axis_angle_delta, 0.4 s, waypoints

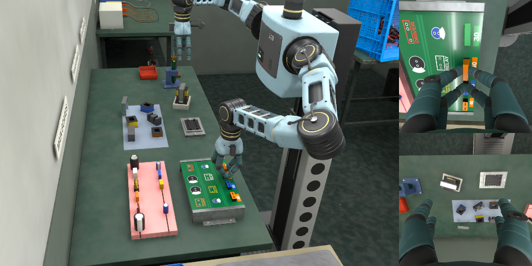R 360 -322 277, 0 0 -100, 0 100 0, 112, tips 19 -66 131, 19 66 131, -19 66 131, -19 -66 131. L 294 223 74, 2 -1 -100, -100 -1 -2, 2, tips 18 10 130, 19 -9 131, -19 -4 131, -19 6 130. Base. Camera 596 1181 826, -18 -83 -52, -98 19 4

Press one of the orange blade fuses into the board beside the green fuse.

right position: 0.0 0.1 0.0
left position: 0.0 0.0 -1.4; rotation: 0.23 0.71 -0.67 0.7; gripper: 0.0; thumb: 0.0 -1.8 -0.9; index: 0.0 2.8 -1.8; middle: 0.0 2.7 -1.8; ring: 0.0 -2.6 -1.7
base: 0.0 0.0 0.0
